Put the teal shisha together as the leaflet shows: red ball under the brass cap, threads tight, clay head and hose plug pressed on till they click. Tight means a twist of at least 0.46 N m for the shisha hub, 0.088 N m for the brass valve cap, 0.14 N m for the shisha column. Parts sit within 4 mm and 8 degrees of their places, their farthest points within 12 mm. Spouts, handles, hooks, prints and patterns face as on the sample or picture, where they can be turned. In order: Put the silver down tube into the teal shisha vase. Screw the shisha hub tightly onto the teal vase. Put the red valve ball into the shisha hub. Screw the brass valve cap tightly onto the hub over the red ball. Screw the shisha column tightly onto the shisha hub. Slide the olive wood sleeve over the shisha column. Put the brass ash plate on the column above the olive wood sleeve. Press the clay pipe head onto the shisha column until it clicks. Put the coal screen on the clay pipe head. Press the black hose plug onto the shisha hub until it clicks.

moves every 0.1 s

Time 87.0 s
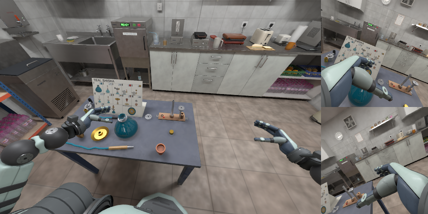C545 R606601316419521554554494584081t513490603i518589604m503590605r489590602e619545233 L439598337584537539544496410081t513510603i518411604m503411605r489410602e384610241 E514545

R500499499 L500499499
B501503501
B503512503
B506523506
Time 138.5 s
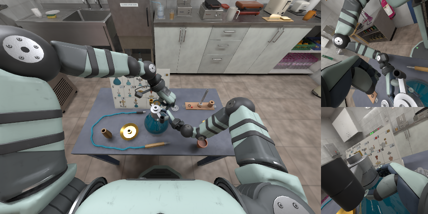C555 R495645336403521509509500600050t514509605i518568605m504576606r490585602e575587308 L509609327500600501409500542000t518463568i515461604m505463562r491467556e441528295 E500555

Re496501497 L500484499e501485501
Re495501497 L500483499e501484501
Re495501497 L500483499e500485501
Re496501497 L500485499e500487501
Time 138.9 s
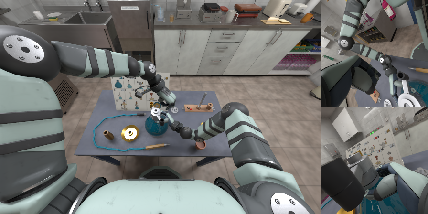C555 R495652336403521509509500600051t514509605i518568605m504576606r490585602e574593307 L509609327500600501409500542000t518463568i515460604m505463562r491467556e441528295 E500555

R500503497e497501497 L499489499e500491501
L499494499e500495501
R500503497500500499500
hold
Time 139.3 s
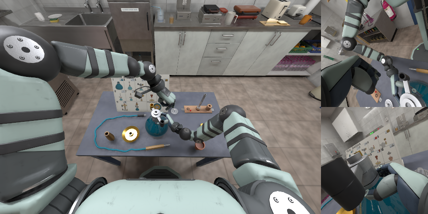C555 R495655336403521509509500600050t514509605i518569605m504576606r490585602e573596306 L508609327500600501409500542000t518463568i515460604m505463562r491467556e441528295 E500555

hold
L500499499
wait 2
R501503497 B500501500
R503503496 B500503500
R505503496 B500505500
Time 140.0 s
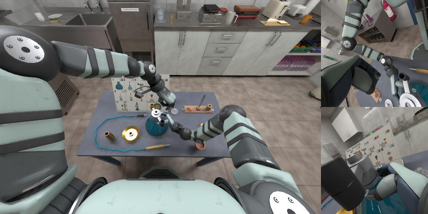C555 R495655336403521509509500600050t514509605i518569605m504576606r490585602e573595306 L508609327500600501409500542000t518463568i515460604m505463562r491467556e441528295 E500555

R507503496 B501507500
R508503496 B501508500
R509504496 B501510499
R511503496 B501511499
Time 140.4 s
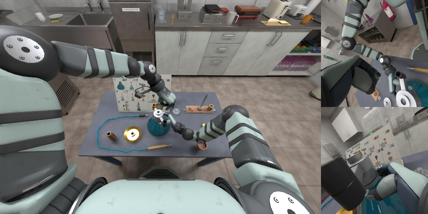C555 R499655336403521509509500600051t514509605i518569605m504576606r490585602e575595306 L509609327500600501409500542000t518463568i515460604m505463562r491467556e441528295 E500555

R512503495 B501512499
R513503495 B501513500
R514503495m498489499r500494501 B502515500
R515503495 B502515499
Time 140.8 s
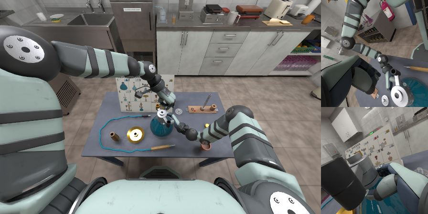C555 R505655335403521509509500600050t514509605i518569605m504576606r490585602e579594305 L508609327500600501409500542000t518463568i515460604m505463562r491467556e441528295 E500555

R515503495 B501516499
R515503496 B501516500
R515503495 B502516500
R515503495 B502516499
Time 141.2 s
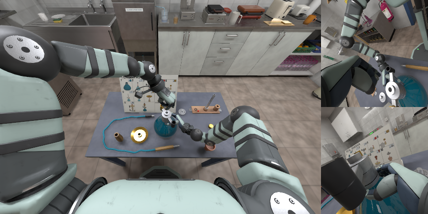C555 R512655335403522509510500600051t514510605i518569605m504577606r491585602e583593303 L509609327500600501409500542000t518463568i515460604m505463562r491467556e441528295 E500555

R515504495 B501516499
R515503495 B501516499
R514503495 B502515500
R513503495 B502514500
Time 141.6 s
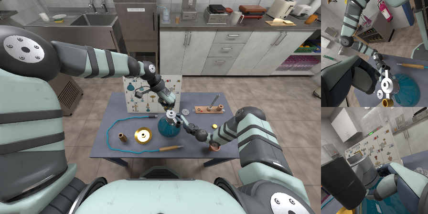C555 R518655334403522509509500600051t514510604i518569605m504577606r491585602e587592302 L509609327500600501409500542000t518463568i515460604m505463562r491467556e441528295 E500555

R512503496 B501513499
R511503496 B501513499
R510503496 B501511500
R509503496 B501510500
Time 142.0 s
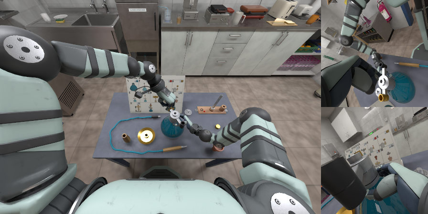C555 R524655334403522509509500600051t514510604i518569605m504577606r491585602e590592300 L509609327500600501409500542000t518463568i515460604m505463562r491467556e441528295 E500555

R507503496 B501508500
R505504496 B501507499
R504504496 B500505500
R502503496 B500504500
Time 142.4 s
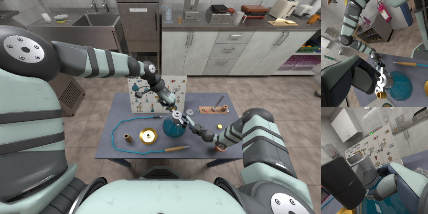C555 R527655333403521509509500600051t514510604i518569605m504577606r491585602e591591299 L509609327500600501409500542000t518463568i515460604m505463562r491467556e441528295 E500555

R501503496
hold
hold
R500499499500500500500t494526494m499488499r499494501
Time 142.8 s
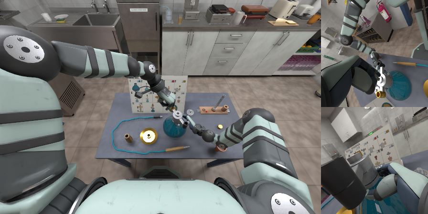C555 R527655333403522509509500600051t514510604i518569605m504577606r491585602e592591299 L509609326500600501409500542000t518463568i515460604m505463562r491467556e441528295 E500555

Rt495513498i501494500m499494500r499497501
Rt501500500i501500500m500501500r500501500
Rt501500500i500501500
Rt500499500m500501500r500501500
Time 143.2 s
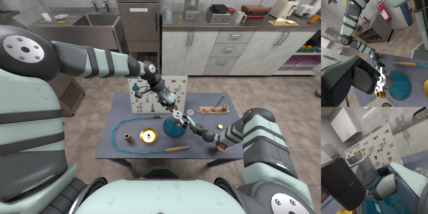C555 R527655333403522509509501600054t515508604i518571605m504578606r491587602e592591299 L509609326500600501409500542000t518463568i515460604m505463562r491467556e441528295 E500555

Ri500501500m500501500r500501500
Rt499499500i501501500m500502500r500502500
Rt499495500i501505500m499506500r500503500
Rt499490500i501509500m499510500r499502500
R499499499t499488500i500513499m499509499
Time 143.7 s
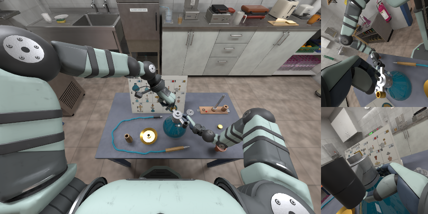C555 R527655333403522509509500600070t513501605i519579605m504587606r491590602e592591299 L508609327500600501409500542000t518463568i515460604m505463562r491467556e441528295 E500555

Rt499489499i499511499
Rt499493499i499506500r499500500
hold
Rt500498500
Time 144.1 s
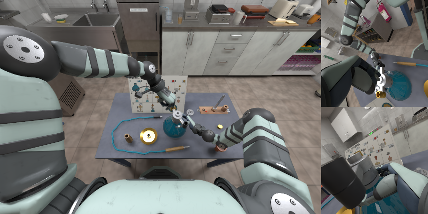C555 R527655333403522509509500600081t512491604i518587605m503590605r490590602e592591299 L508609327500600501409500542000t518463568i515460604m505463562r491467556e441528295 E500555

hold
hold
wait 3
R498499499m500499500
R497499499m500498500
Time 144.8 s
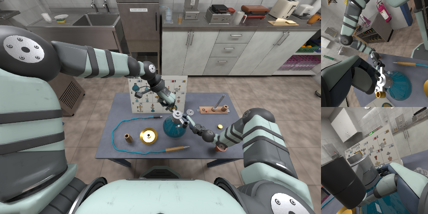C555 R527655333403522509509500600081t513491604i518587605m503590605r489590602e592591299 L508609327500600501409500542000t518463568i515460604m505463562r491467556e441528295 E500555

Rm500498500
hold
hold
Lt500500502i499497501m500500501
Lt499502515i499485504m499500510r500501504
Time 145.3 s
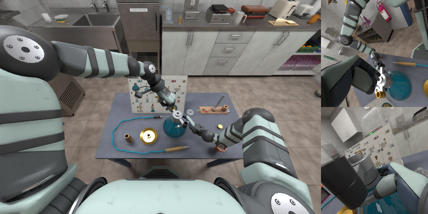C555 R526655333403522509509500600081t513491604i518587605m503588605r489590602e591591299 L508609327500600501409500542000t518463569i514458605m505463563r491467556e441528295 E500555

Lt497516532i500468504m499489529r500499521
Rr500499500 Lt496536533i502463500m498463539r498477542
Rr500498500 Lt496544520i503471498m499452531r498453541
Li502479496m499465514r498447522
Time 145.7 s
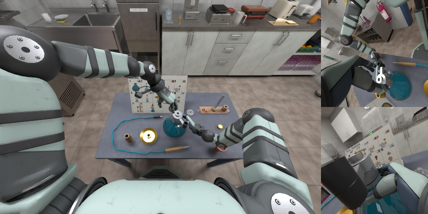C555 R526655333403522509509500600081t513491604i518587605m503588605r489589602e591591299 L508609327500600501409500542065t513501605i516421607m503424606r489436603e441528295 E500555

Lt499516498i502487497m500480501r500469505
Lt500506498m500490499r500485498
Lt500503499r500493499
hold
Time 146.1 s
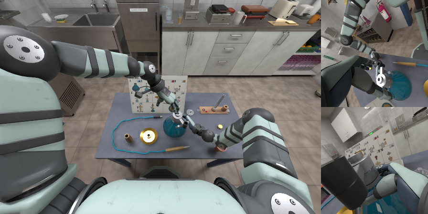C555 R527655333403522509509500600081t513491604i518587605m503588605r489589602e591591299 L509609327500600501409500542081t513510603i517411604m503411606r489411603e441528295 E500555

hold
Rr500499501
hold
hold
Rr500498500
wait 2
R509497498e510498494 L497504499496495497500t500498501i500502501m500502500r500502500
R520495496e521495487 L495509500492490495500
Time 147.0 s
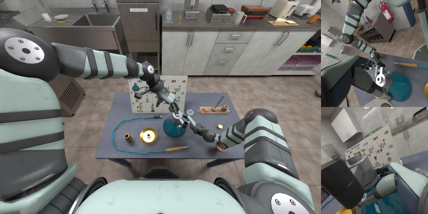C555 R529655333403522509509500600081t513491604i518587605m503588605r490587602e593591298 L508611327503600497407504537081t513510603i517412605m503411605r489411603e440529296 E500555

R529492496e528493481 L493512501490487493500
R534491496r500501500e531490477 L493512501490486492500
R536492497500503499500e530489475 L493512501490486493500
R536494498499506498500e524489478 L494512501490486493500
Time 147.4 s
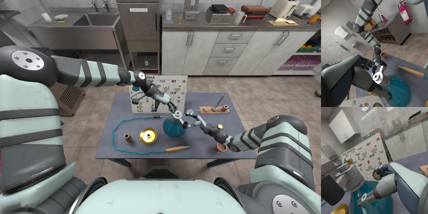C555 R545652332403523512513501599081t513491604i518587605m503588605r490588602e606587289 L506616327516597484403519516081t513509604i517413605m503412605r489412603e430537299 E500555

R532498502497510496500 L494512500490486492500
R527503504496514494500 L494513501489486492500
R526506508496516493500 L493513501489486493500
R526509510496516493500 L494512501490486493500
